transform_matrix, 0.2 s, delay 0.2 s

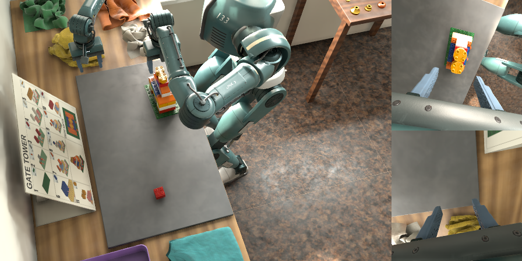R 544 -122 115, 1 0 -100, 100 -3 1, 60. L 328 56 227, 1 0 -100, -100 4 -1, 70. Base. Camera 626 932 1373, -23 -45 -86, -92 38 5
right matrix: 0.034 0.999 0.008 0.544 0.999 -0.034 0.002 -0.122 0.003 0.008 -1.000 0.115; gripper: 0.060
left matrix: -0.035 -0.999 0.008 0.328 -0.999 0.035 0.001 0.056 -0.001 -0.007 -1.000 0.227; gripper: 0.070
base: 0.000 0.000 0.000

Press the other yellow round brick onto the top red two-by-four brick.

right matrix: 0.034 0.999 0.008 0.544 0.999 -0.034 0.002 -0.122 0.002 0.008 -1.000 0.115
left matrix: -0.034 -0.999 -0.006 0.331 -0.999 0.034 0.004 0.115 -0.003 0.006 -1.000 0.277
